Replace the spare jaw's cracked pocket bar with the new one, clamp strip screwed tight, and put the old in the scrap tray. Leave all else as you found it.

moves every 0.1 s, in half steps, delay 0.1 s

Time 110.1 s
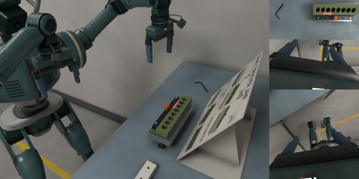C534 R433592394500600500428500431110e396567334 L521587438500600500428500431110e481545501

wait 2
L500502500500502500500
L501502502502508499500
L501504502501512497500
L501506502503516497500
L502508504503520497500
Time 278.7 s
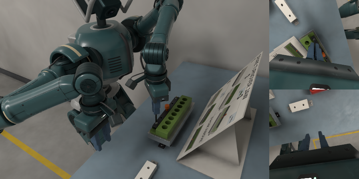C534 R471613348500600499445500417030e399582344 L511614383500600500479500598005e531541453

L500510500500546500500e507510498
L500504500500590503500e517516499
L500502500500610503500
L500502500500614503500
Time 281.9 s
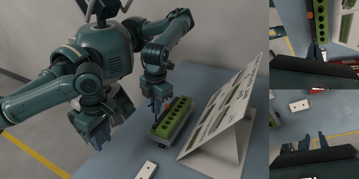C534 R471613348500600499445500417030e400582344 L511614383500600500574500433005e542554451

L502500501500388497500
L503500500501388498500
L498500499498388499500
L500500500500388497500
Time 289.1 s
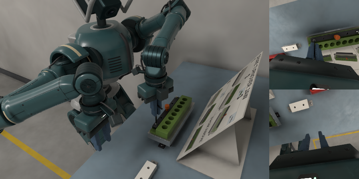C534 R471613348500600499445500417030e399582344 L511616383501600501597499524005e539550451

L498502499500584503500
L498502499500554503500
L498502499499540502500
L498502499499538502500
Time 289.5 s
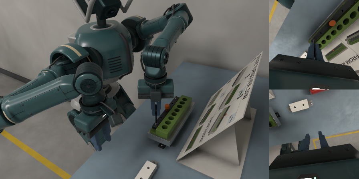C534 R471613348500600499445500417030e399582344 L511616383501600501599499485005e541553451

L498502499499538502500
L498502499500536503500
L498502499500538503500
L498502499499536502500
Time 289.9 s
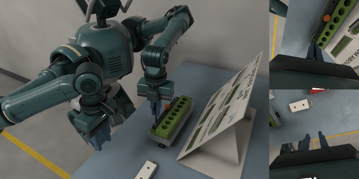C534 R471613348500600499445500417030e399582344 L511616383500600501591500458005e542555451

L498502499499526502500
L498502499499518502500
L498502499500514500500
L498502499500514500500
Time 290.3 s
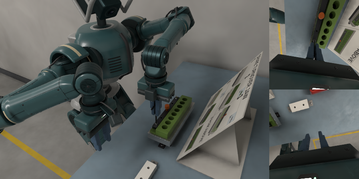C534 R471613348500600499445499417030e399582344 L511616383500600500583500445005e543556451

L498502499500514500500
L498502499499512502500
L500500500500498500500
hold
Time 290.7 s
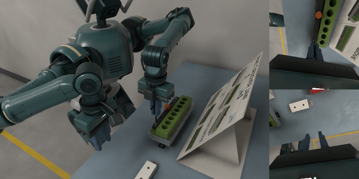C534 R471613348500600499445500417030e399582344 L511616383500600500580500440005e543556451

hold
hold
hold
L500500500500518500500
L500500500500536500500
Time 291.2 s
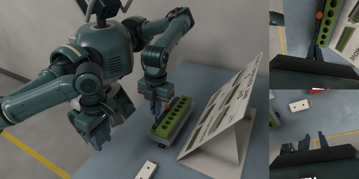C534 R471613348500600499445500417030e399582344 L511616383500600500578500437005e543556451

L500500500500544500500
L500500500502542501500
L500500500502528501500
hold
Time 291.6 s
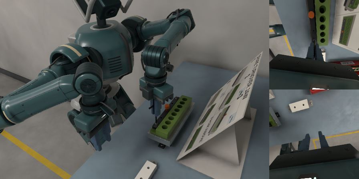C534 R471613348500600499445500417030e399582344 L511616383500600500558501419005e544558451

hold
L500500497500476497500
L500500497500456497500
L500494500498466499500
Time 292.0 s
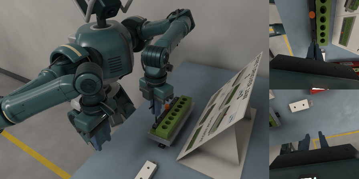C534 R471613348500600499445500417030e399582344 L511616383501600501573500431005e543557450

L500484500498484499500
L500466500500496500500
L503454503500494500500
L511458518500468500500
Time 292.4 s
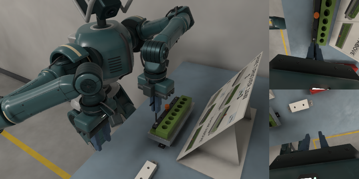C534 R471613348500600500445500417030e399582344 L512608383501600500578499438005e542554451

L521470534500438500500
L531484544500418500500
L535494551500406500500e527462552
L534498555501400498500
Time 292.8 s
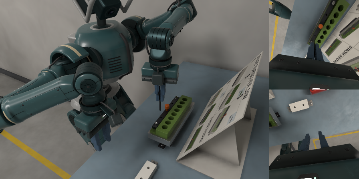C534 R471613348500600500445500417030e399582344 L518605392500600500599500487005e548547461

L534496555501402498500
L534498553501402498500
L536498554500400497500
L536498554500400497500
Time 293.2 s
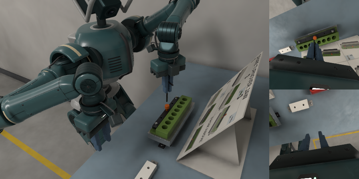C534 R471613348500600500445500417030e399581344 L525605404500600500582500558005e552539473

L534496555500400500500
L534496553500400500500e496464557
L533498551501404498500
L528502545501418498500
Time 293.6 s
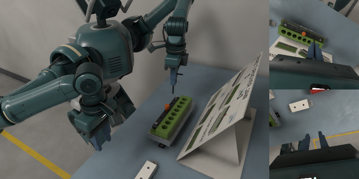C534 R471613348500600500445500417030e399582344 L533604415500600500521500598005e552532486

L521506534501436498500
L511516518501464498500
L503524505
L502520501
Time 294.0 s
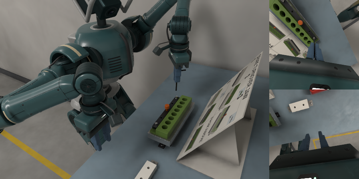C534 R471613348500600500445500417030e399582344 L535608420500600500491500600005e551530490

hold
L500500500
hold
L500502500
L500508500500506500500
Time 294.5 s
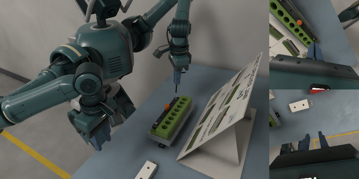C534 R471613348500600499445500417030e399582344 L536609420500600500491500600005e552530489

L503516500499510502500
L503520500499510502500
L503520500500510500500
hold
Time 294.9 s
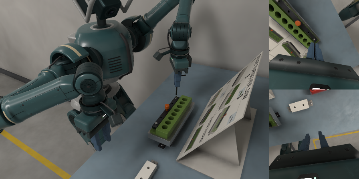C534 R471613348500600499445500417030e399582344 L536612420500600500499500600005e553533489

hold
hold
L500502503
L500504503
L502508501
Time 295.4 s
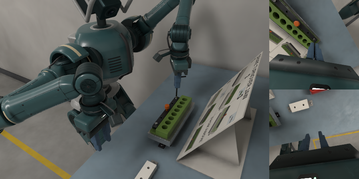C534 R471613348500600499445500417030e399582344 L536613420500600500499500600005e553533489

L500510500502508501500
L500508500502548501500
L500504500499590502500
L500502500499608502500e526530504
